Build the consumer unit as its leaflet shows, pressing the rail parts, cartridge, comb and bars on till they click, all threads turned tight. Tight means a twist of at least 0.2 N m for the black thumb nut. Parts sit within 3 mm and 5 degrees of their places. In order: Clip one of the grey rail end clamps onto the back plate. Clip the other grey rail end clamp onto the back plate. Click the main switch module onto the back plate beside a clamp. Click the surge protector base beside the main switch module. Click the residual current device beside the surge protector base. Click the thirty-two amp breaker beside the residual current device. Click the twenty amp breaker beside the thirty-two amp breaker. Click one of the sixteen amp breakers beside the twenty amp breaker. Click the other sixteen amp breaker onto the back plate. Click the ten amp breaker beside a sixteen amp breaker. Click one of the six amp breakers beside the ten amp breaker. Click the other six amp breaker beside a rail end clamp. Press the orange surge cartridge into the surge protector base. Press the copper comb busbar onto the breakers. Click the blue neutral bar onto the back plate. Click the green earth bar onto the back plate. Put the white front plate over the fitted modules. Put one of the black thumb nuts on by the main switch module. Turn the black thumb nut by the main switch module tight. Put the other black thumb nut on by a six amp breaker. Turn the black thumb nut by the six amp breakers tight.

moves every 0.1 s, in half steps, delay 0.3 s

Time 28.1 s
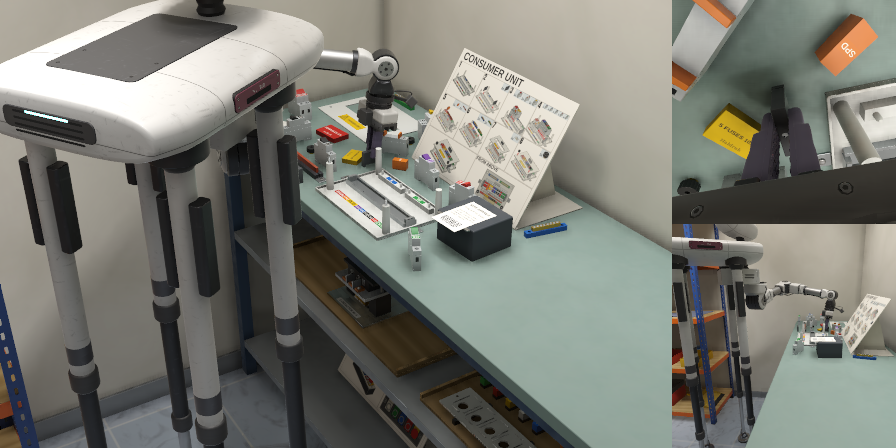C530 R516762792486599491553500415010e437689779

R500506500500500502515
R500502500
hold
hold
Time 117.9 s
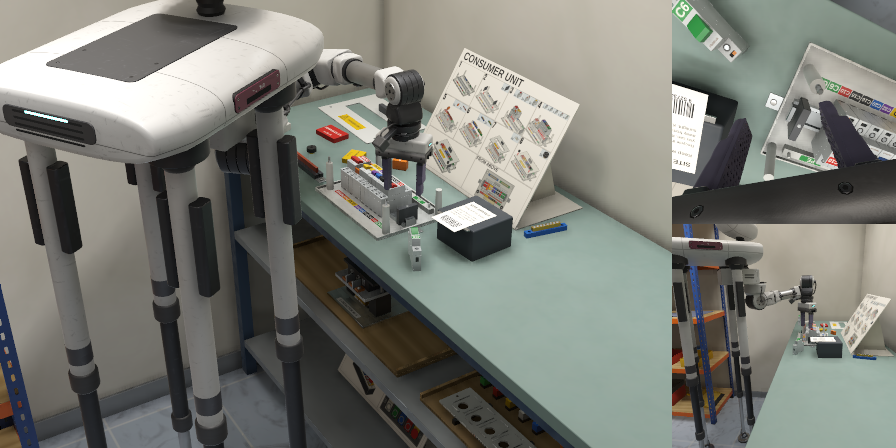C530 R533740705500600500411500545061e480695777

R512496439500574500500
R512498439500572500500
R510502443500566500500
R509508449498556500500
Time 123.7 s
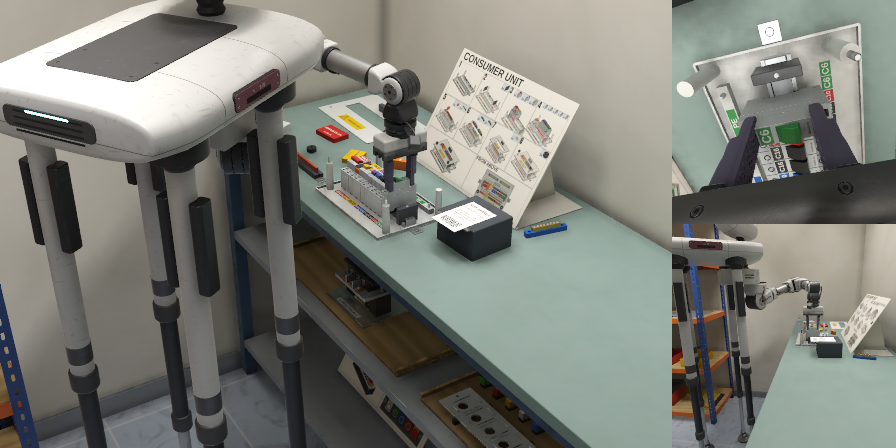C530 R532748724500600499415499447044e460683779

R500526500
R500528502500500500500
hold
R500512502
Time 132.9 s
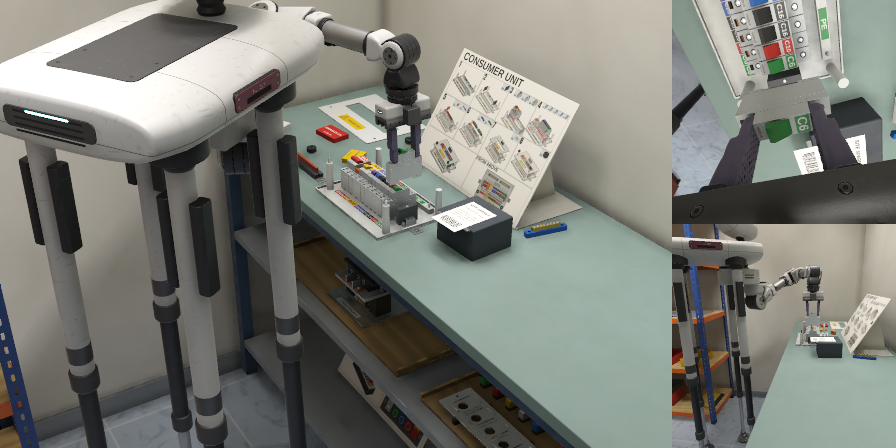C530 R534728720504600493585500552044e457670775

hold
hold
R502510500
R502522500
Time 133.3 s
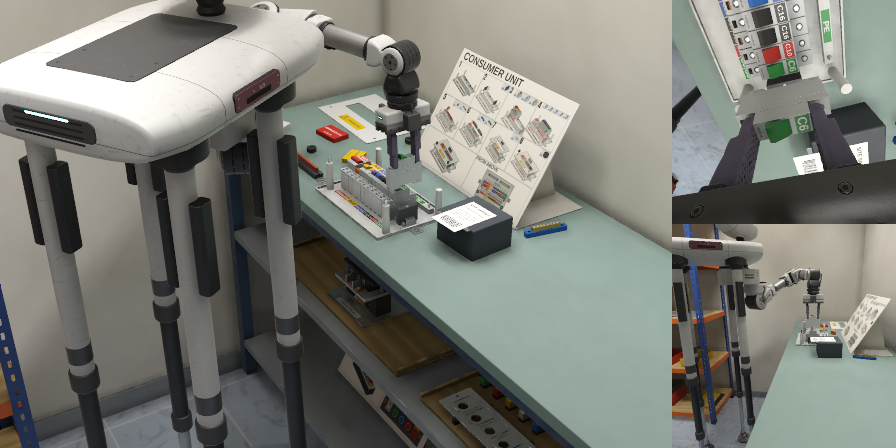C530 R534730720504600493585500553044e457671775

R502532500
R500534502
R500530504
R498526504
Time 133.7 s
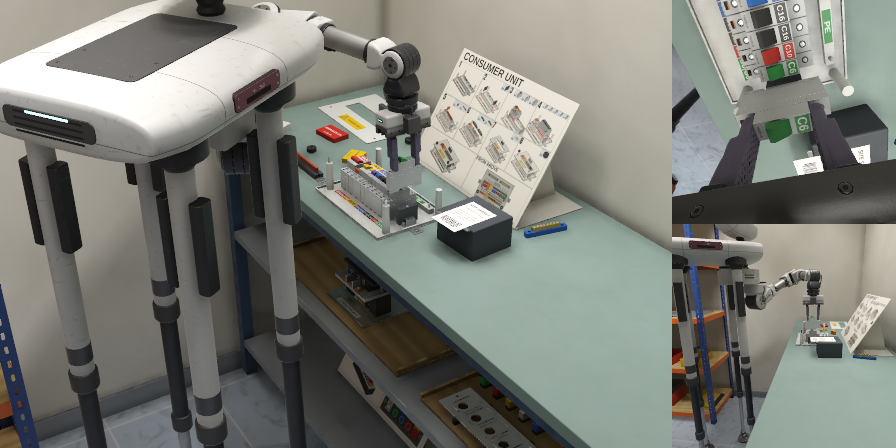C530 R534733720504600493585500553044e458671775

R498522502e497518508
R498520502e500516506
R500522502
R500526502
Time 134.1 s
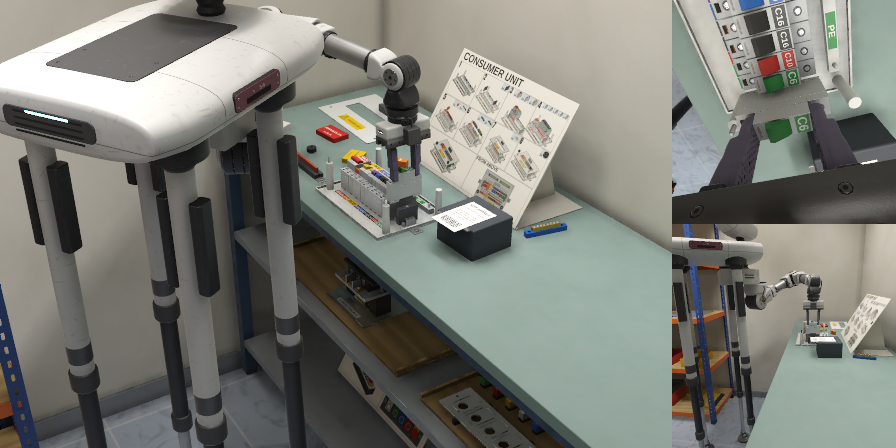C530 R534740721504600493585500553044e458673776

R500530502
R500530502
R498526500
R498524500
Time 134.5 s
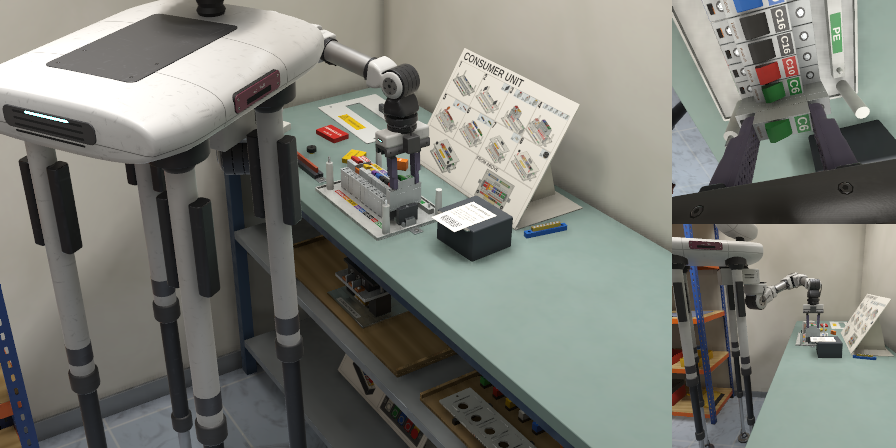C530 R534744721504600492585500553044e459677777

R500522500
R500522502
R500520502
R500524502
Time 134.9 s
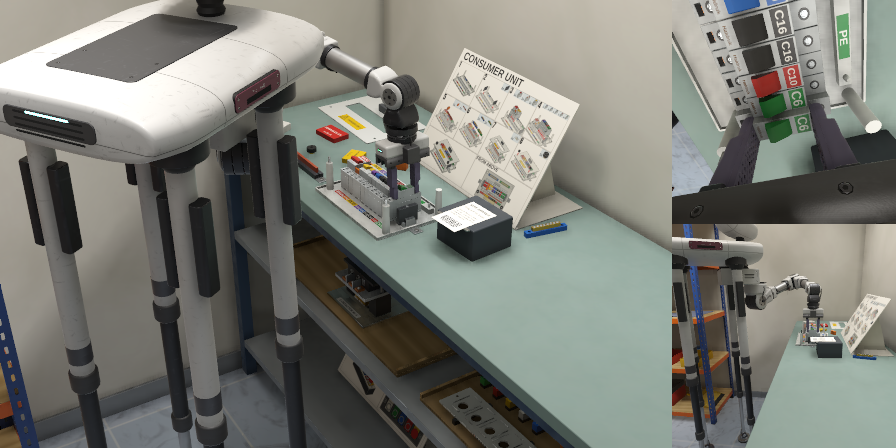C530 R534750721504600493585500553044e460678778

R502528502
hold
R500514502
R500498504
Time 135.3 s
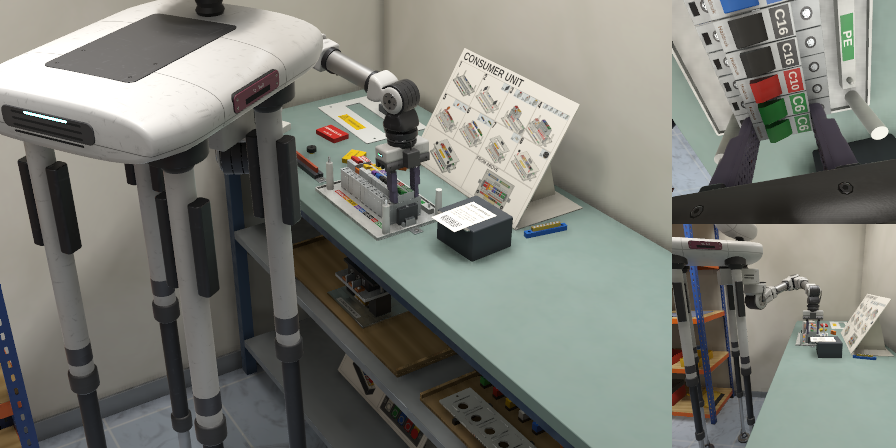C530 R534752720504600493585500553044e461679778

R500496504
hold
hold
R500498502500500498513
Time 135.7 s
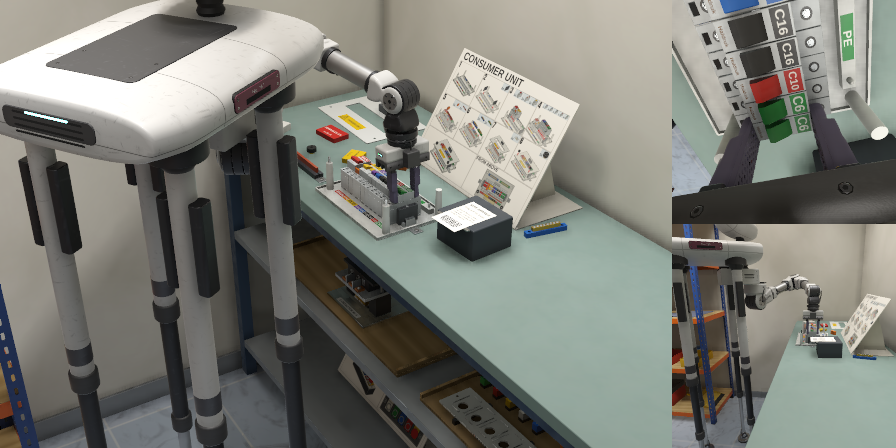C530 R534752720504600493585500553044e460679778

R500500502
hold
hold
hold
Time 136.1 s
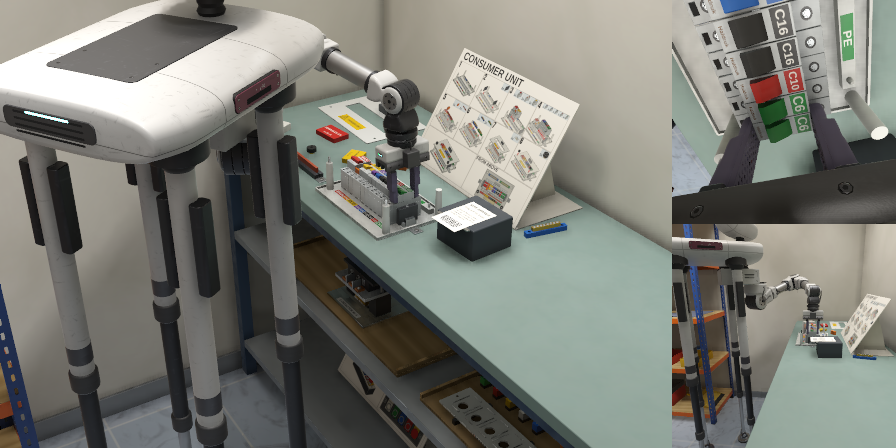C530 R534752720504600493585500553045e460679778

hold
hold
R500478500500500500495
R500456504500502500500
R500446526502510500500
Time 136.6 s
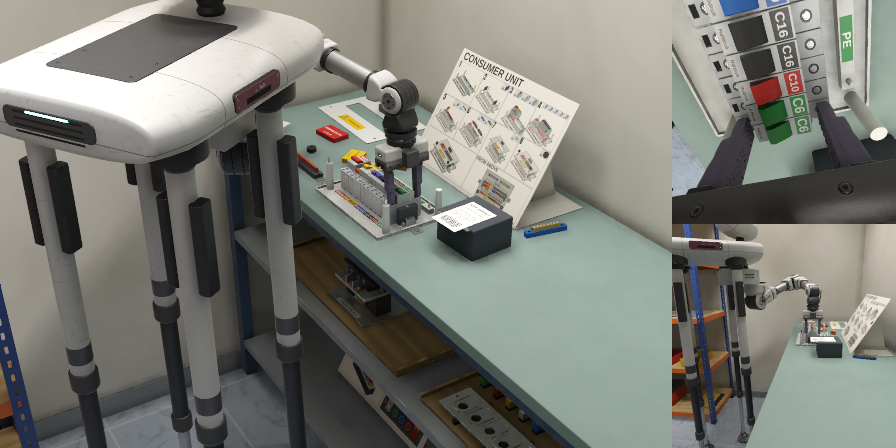C530 R534752721505600493585500553057e460679778

R500448554502522500500e466502502
R500466588504534500500e455520507
R499486612504542500500e453530509
R500502622506546500500e457532509
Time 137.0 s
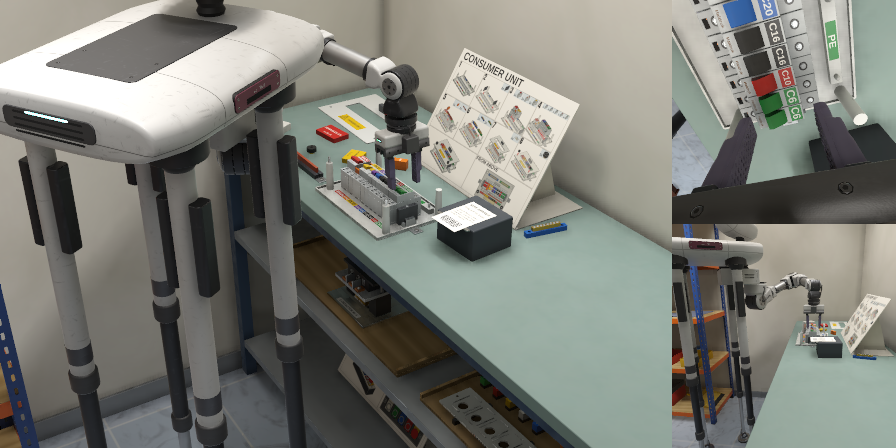C530 R534743724505600493588499548052e457676777

R500508622506550500500e467534508
R500514622506552500500
R500516622506552500500
R500520622508550501500
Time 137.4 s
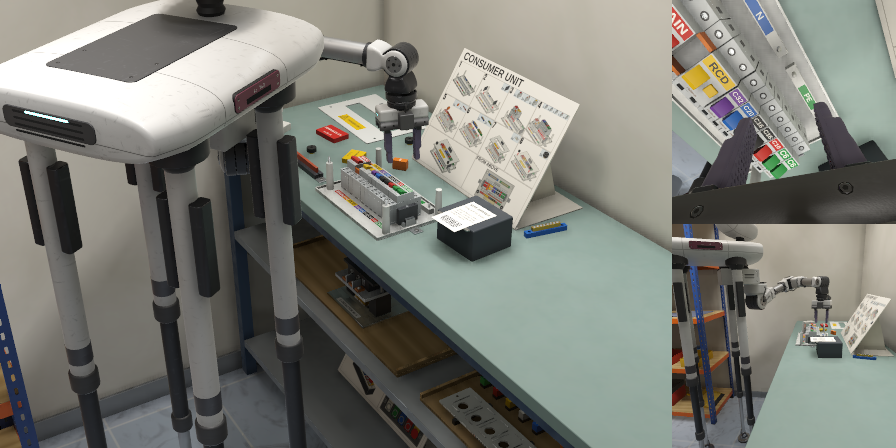C530 R534741748503600495598498519052e448682779

R500528618508548501500
R499538602506540500500
R501546580504530500500
R501548544504518500500
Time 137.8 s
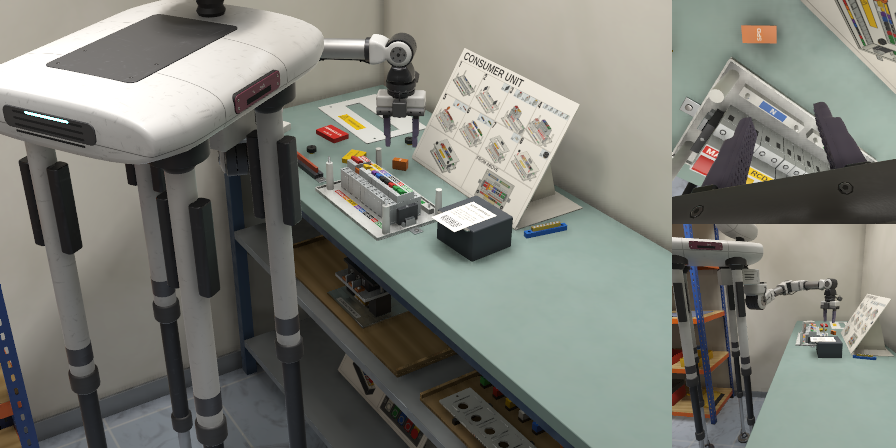C530 R534744773501600498598499482052e444688780

R501544516502508500500
R502532502
R502520500
hold
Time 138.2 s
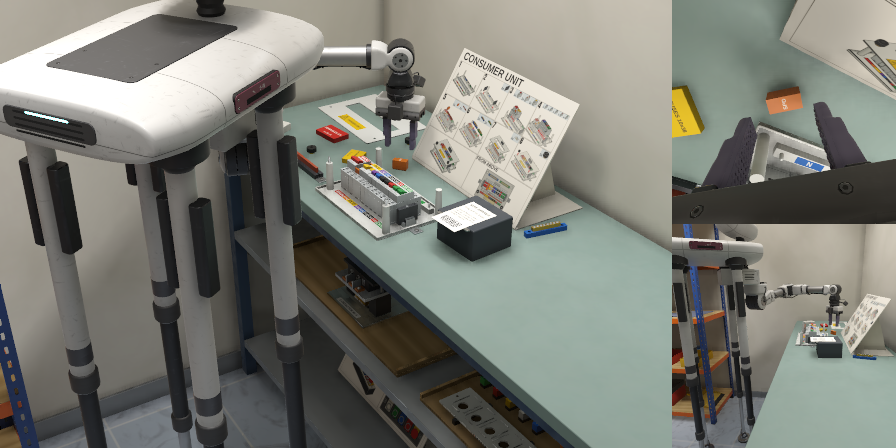C530 R533754787500600499593500464052e444694781

R500502498
hold
hold
R500510500500502500500
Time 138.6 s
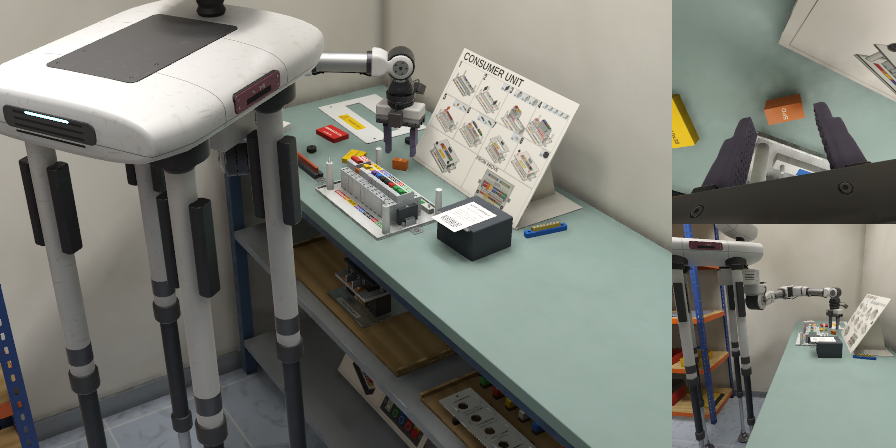C530 R534757787500600500593500464052e444696781

R498520498
R498524498
R500520500500500500474
R502512500
R500508500
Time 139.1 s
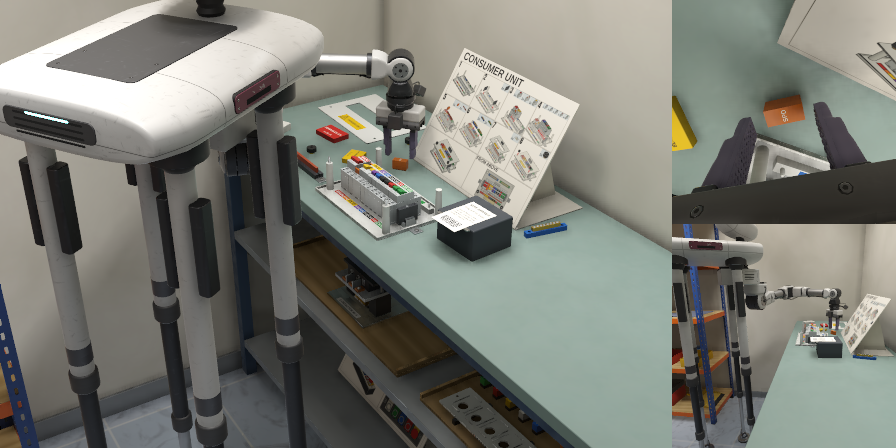C530 R534759787500600500593500463052e444697781

R500504500
hold
hold
hold
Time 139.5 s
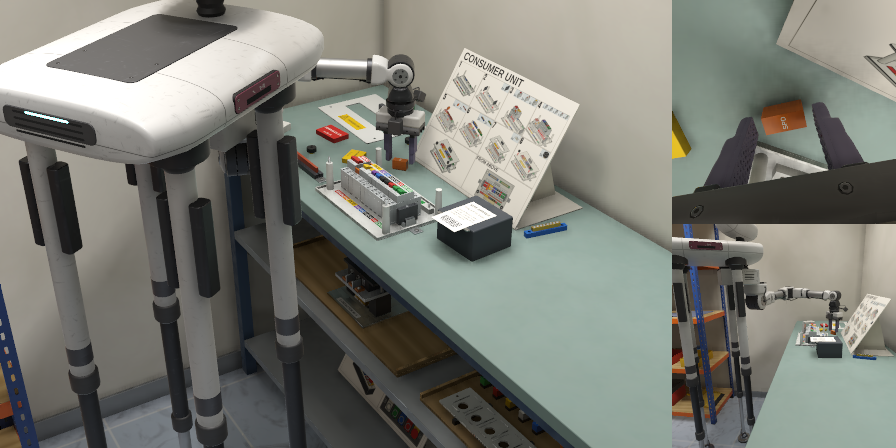C530 R534762787500600500593500463042e444699782

hold
R500480500
R500458500500502500500
R496442496500516500500
R493438491500534500500
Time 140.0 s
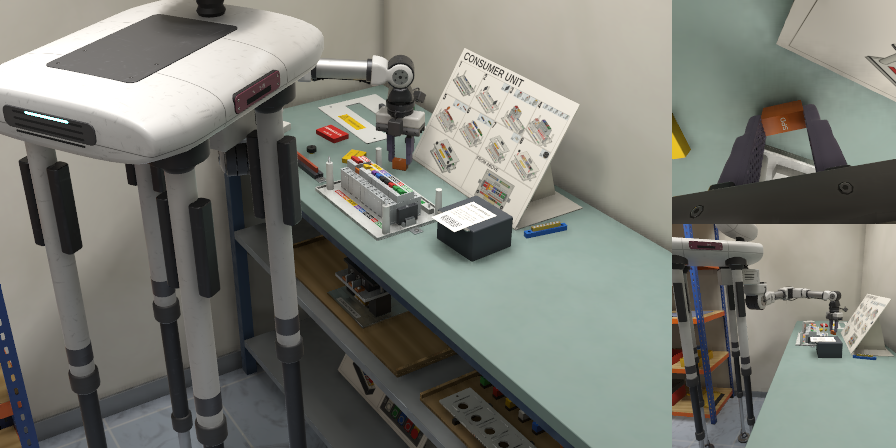C530 R534762787500600500593500463035e444699782

R487438483500552500500
R481442477500564500500
R476448472500570500500
R474454468500572500500e478496497
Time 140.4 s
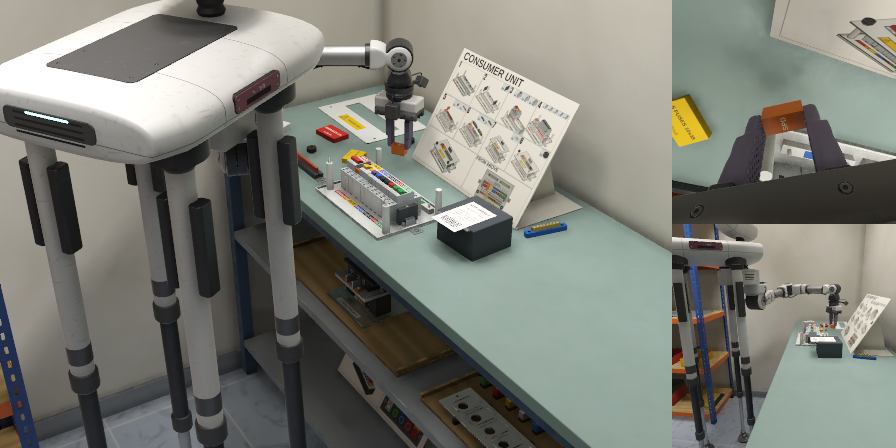C530 R533750786500600500585500448035e443694781

R474458468500572500500
R474462466500572502500
R474464466500574502500
R474466466500574500500
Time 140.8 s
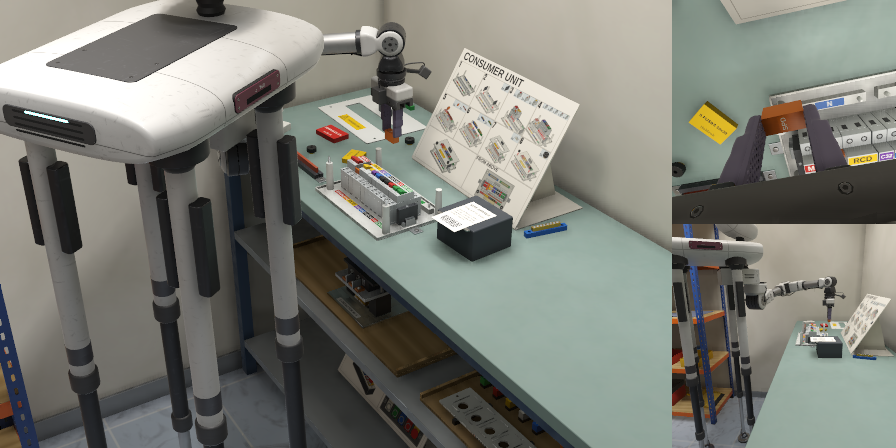C530 R528739780501600500548500412035e438690780

R472468462500572500500e475472488
R471472460500572500500e475470486
R471476456500572500500e477480488
R471484454500572502500e477478488
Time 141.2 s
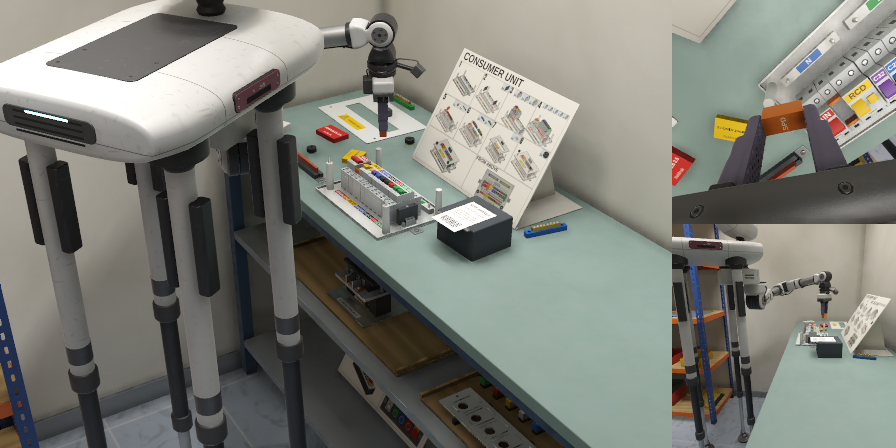C530 R522732773501600500496500400035e434689779

R471496450500572502500e479486491
R473510448500570500500
R481530461498562500500
R487544477498552502500
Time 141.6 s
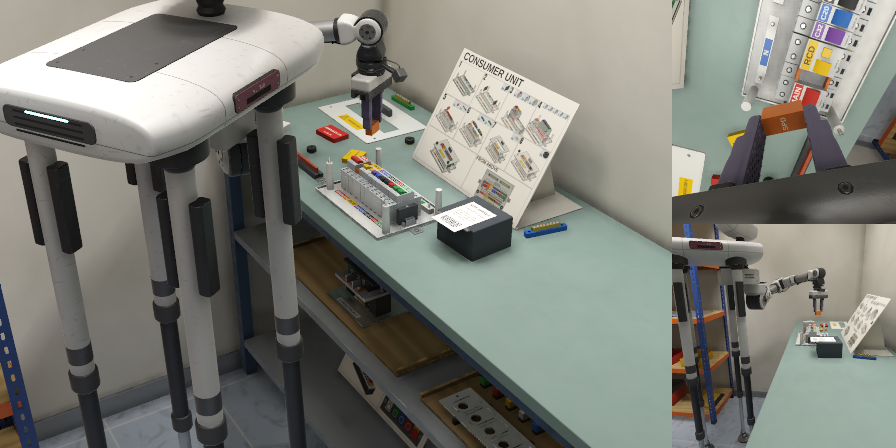C530 R516727763500600501446501416035e429684776

R495548490500532502500
R498542496500512500500
R500530500
R500518502
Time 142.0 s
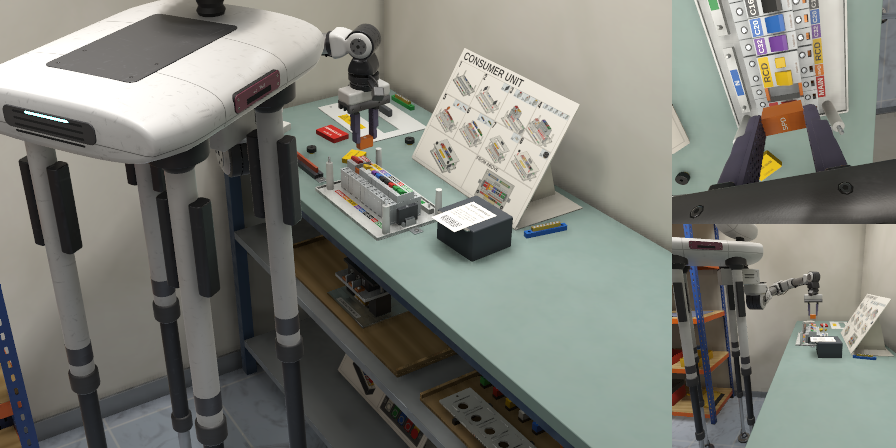C530 R512734756500600500416500446035e426689777

R500508500500500500500
hold
hold
hold
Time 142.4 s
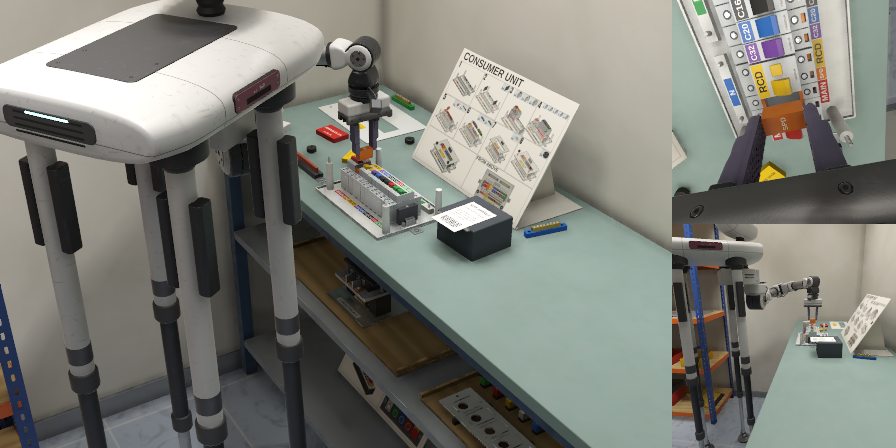C530 R512740756500600500415500447035e426693777

R502510502
R504522502
R502522500
R500518500
R500514500
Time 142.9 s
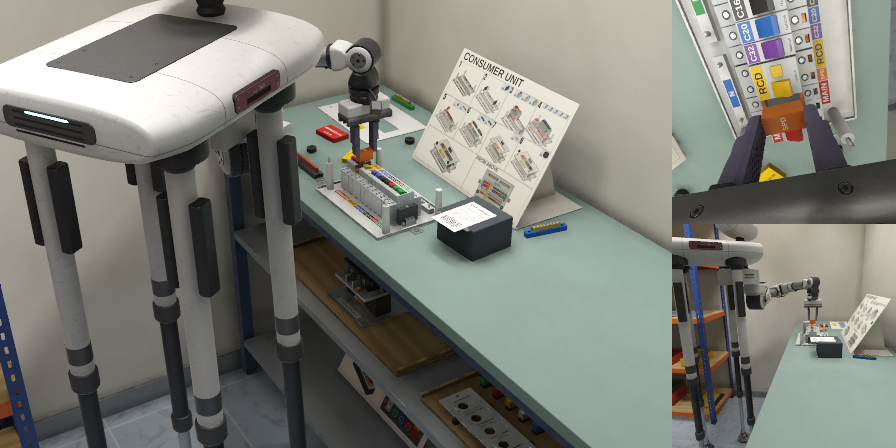C530 R512741756500600500415500447035e426693777

R500514500
R500512500
R500508500
R500506500
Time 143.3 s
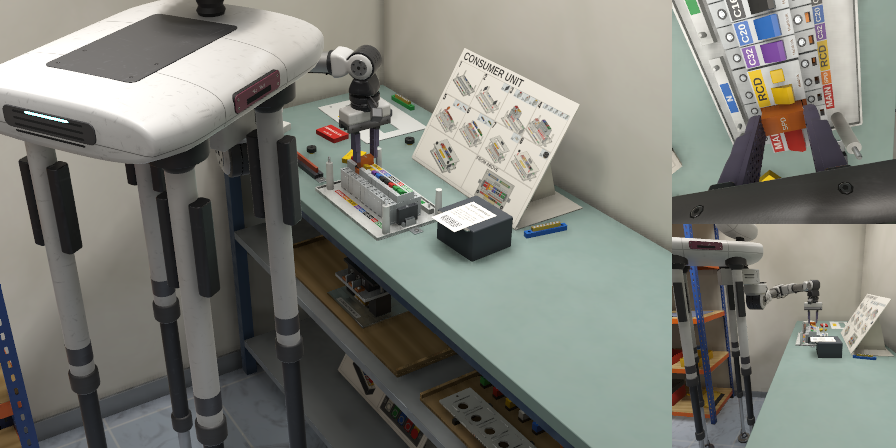C530 R512745756500600500415500447035e426695778

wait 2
R500512500
R500520500
R500524500
R500526502
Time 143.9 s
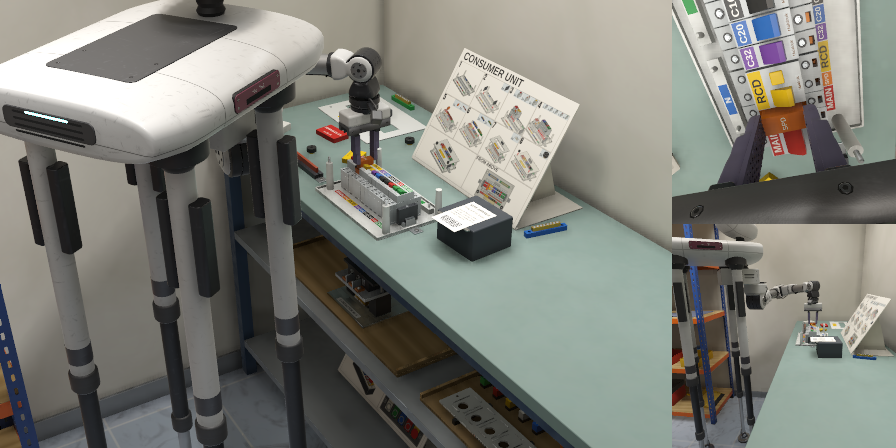C530 R512746756500600500415500447035e426696778

R500524502
hold
R500510502
R500502502
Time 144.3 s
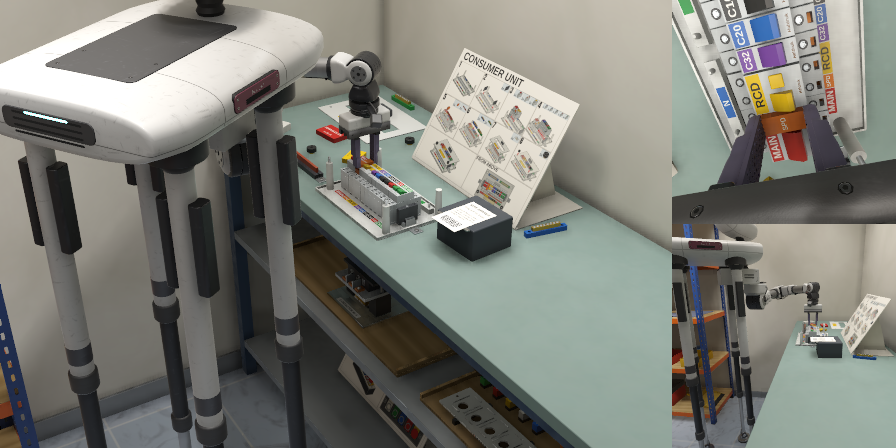C530 R512748756500600500415500447035e426697778

R500500502
hold
hold
R500500500502500500513
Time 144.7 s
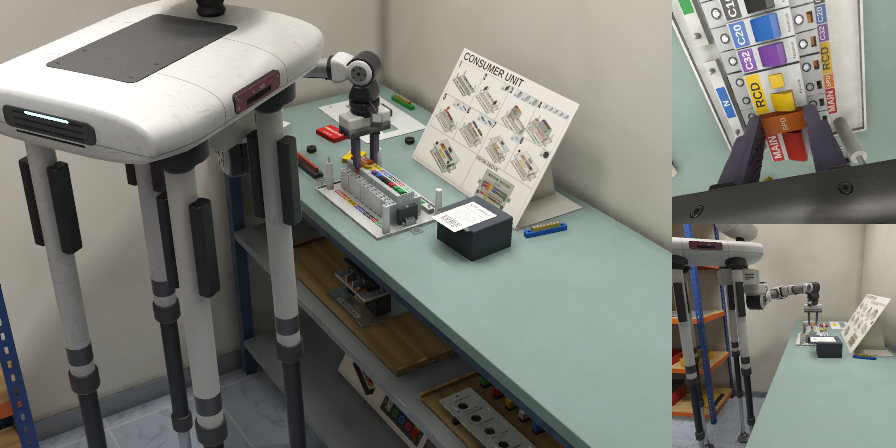C530 R512748756500600500415500447035e425697778

hold
hold
R500500502500500500500
hold
R500500500
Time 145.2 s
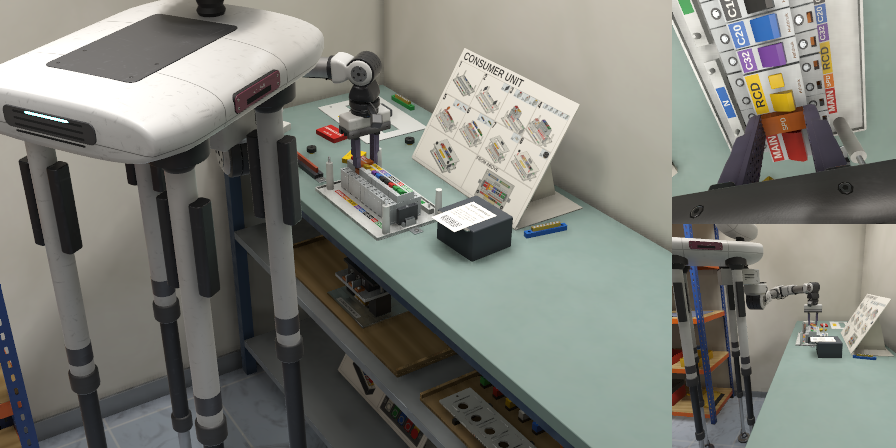C530 R512748756500600500415500447039e426697778

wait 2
R500482500
R500468500
R500466500
R500476500
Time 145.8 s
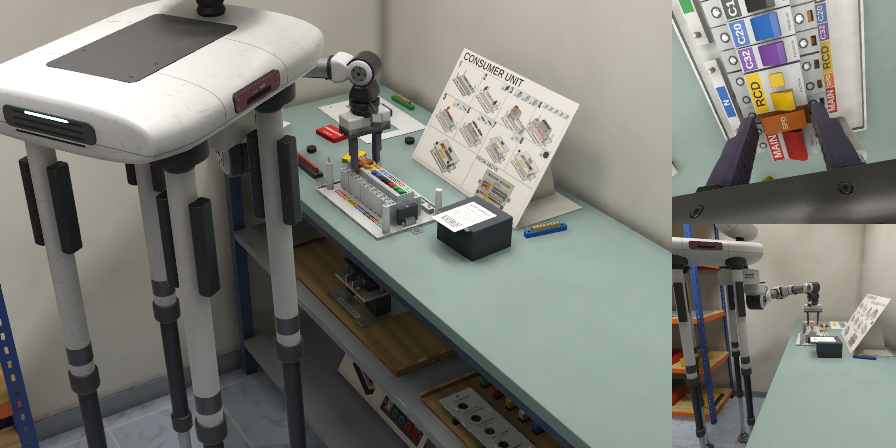C530 R512748756500600500415500447048e425697778

R500486500
hold
hold
hold
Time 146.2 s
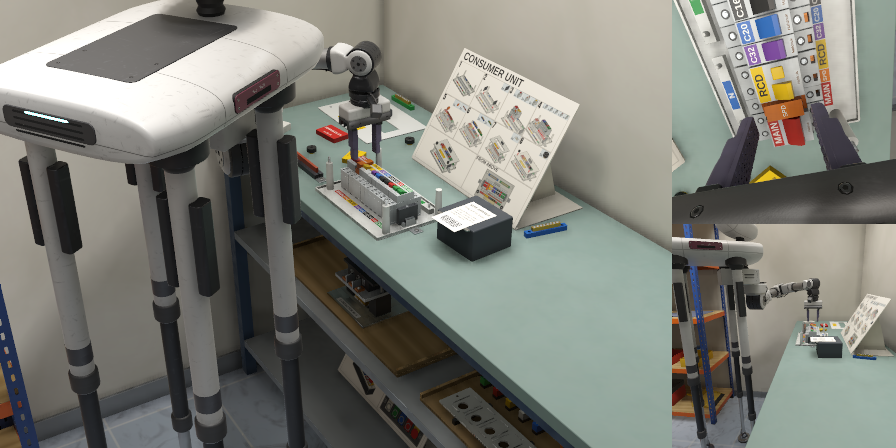C530 R512742756500600500415500447048e426693777

B502502504
B510510514
B519520527
B526529538
B529532543
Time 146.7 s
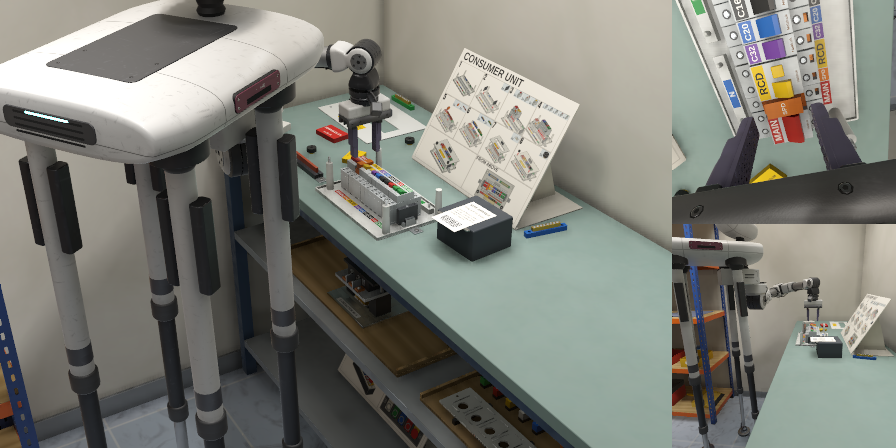C530 R512741756500600500415500447048e425693778

B527530540
B521522530
B511511515
hold
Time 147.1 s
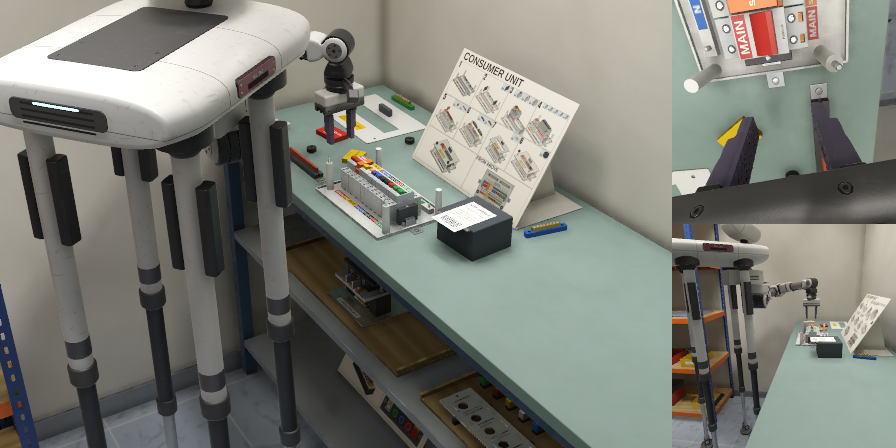C530 R495741778500600500421500439048e406693790

hold
hold
hold
hold
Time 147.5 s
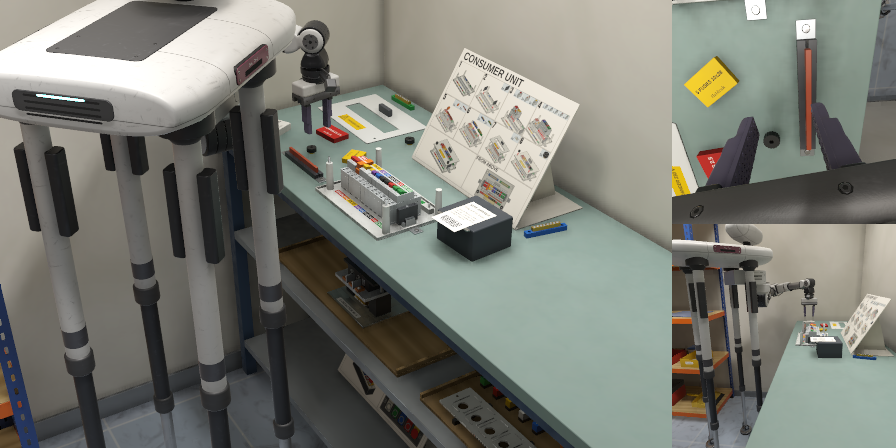C530 R484741790500600500424500435048e395693797

hold
R488506495500506500500
R475516488500512500500
R465538484500520500500
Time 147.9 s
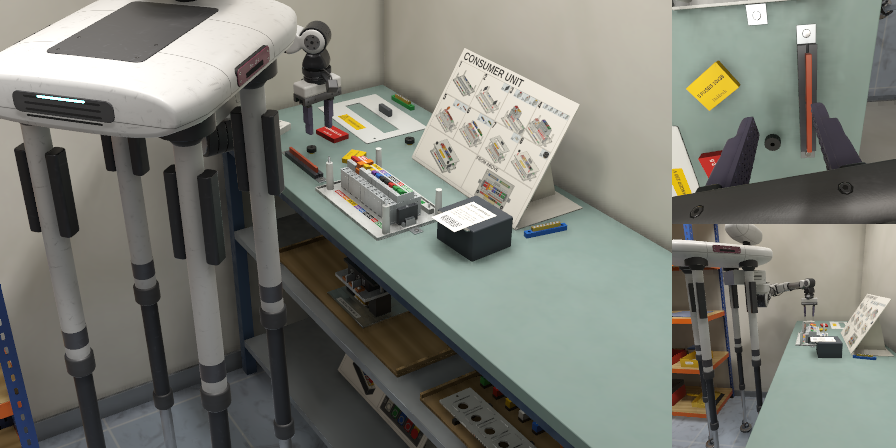C530 R484741789500600500424500435048e395693797

R463558484500522500500
R477560490500516500500
R490548497500508500496
R498532500
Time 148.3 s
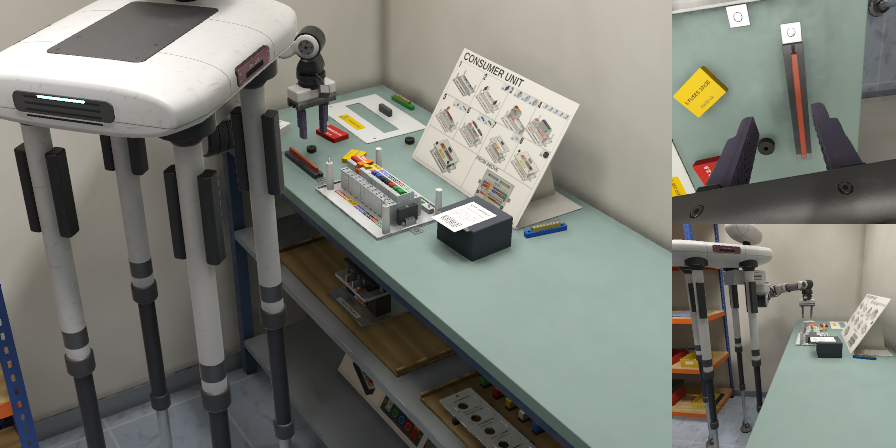C530 R480745787500600500419500441048e391696795

R500518500
R500508500
hold
hold
